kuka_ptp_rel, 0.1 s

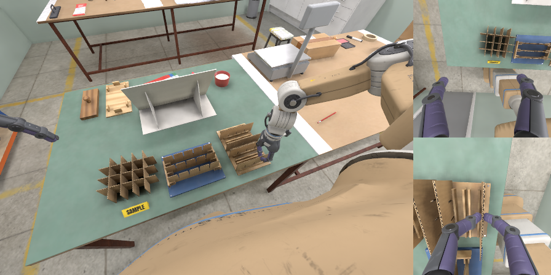R joints 81 60 -119 111 -58 -14 -38, 272 -381 76, -5 1 -100, -100 9 5, 0, tips 0 -8 146, 0 8 147. L joints 141 26 -126 101 -72 41 -113, 384 255 415, 0 0 -100, 0 -100 0, 126, tips 0 75 146, 0 -74 147. Torso joints 598. Base. Head -25 55. Camera 82 -32 677, 52 -24 -82, -42 -91 0

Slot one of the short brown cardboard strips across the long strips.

R: PTP_REL {A1 1.51, A2 0.78, A3 0.49, A4 1.58, A5 -1.80, A6 0.52, A7 0.96}
R: GRIP(0.0)
R: SET_thumb({thumb_x 0.0, thumb_y 5.8, thumb_z -1.7})
R: SET_index({index_x 0.0, index_y -8.2, index_z -3.6})
